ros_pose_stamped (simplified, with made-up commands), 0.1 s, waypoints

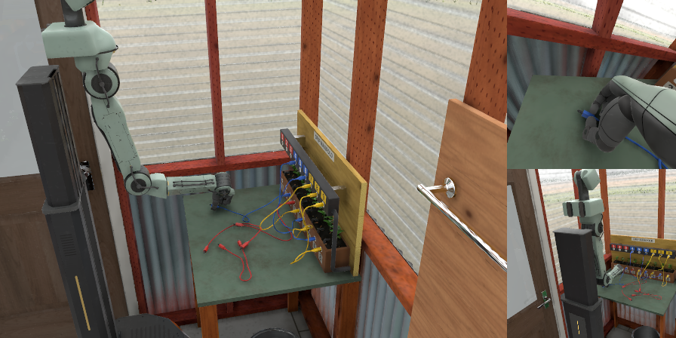R 462 202 10, -29 18 -94, 53 85 0, 0, tips 22 41 129, 25 67 131, 8 52 86, -13 49 76. Base. Camera 287 -1622 1121, 17 88 -45, 98 -20 -2
pose: {position: {x: 0.4619, y: 0.2021, z: 0.0100}, orientation: {x: -0.272, y: -0.947, z: -0.049, w: 0.166}}
gripper: {position: 0.0000}
thumb: {thumb_x: 0.0223, thumb_y: 0.0408, thumb_z: 0.1285}
index: {index_x: 0.0245, index_y: 0.0667, index_z: 0.1314}
middle: {middle_x: 0.0083, middle_y: 0.0523, middle_z: 0.0862}
ring: {ring_x: -0.0134, ring_y: 0.0487, ring_z: 0.0765}
base: {forward: 0.0000, left: 0.0000, turn_left: 0.000}

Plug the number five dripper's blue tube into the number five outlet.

pose: {position: {x: 0.4620, y: 0.2022, z: 0.0209}, orientation: {x: -0.268, y: -0.948, z: -0.049, w: 0.165}}
thumb: {thumb_x: 0.0233, thumb_y: 0.0488, thumb_z: 0.1255}
index: {index_x: 0.0265, index_y: 0.0587, index_z: 0.1274}
middle: {middle_x: 0.0083, middle_y: 0.0523, middle_z: 0.0839}
ring: {ring_x: -0.0134, ring_y: 0.0494, ring_z: 0.0742}
base: {forward: 0.0002, left: 0.0000, turn_left: 0.000}
